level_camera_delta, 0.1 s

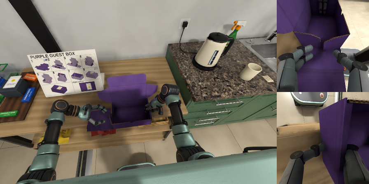R 75 707 352, -38 92 -4, -92 -38 -11, 1, tips 0 -1 137, 12 17 147, -12 17 147. L -212 673 305, 78 62 10, 13 0 -99, 50, tips 0 34 145, 12 -33 146, -12 -33 146. Base. Head -7 54. Camera 1532, 0 81 59, 100 0 0

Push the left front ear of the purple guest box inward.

R500500500500500500499t500510495i500480491m500481492 L502502493500500499494t500495500i500505500m500505500 B500500500
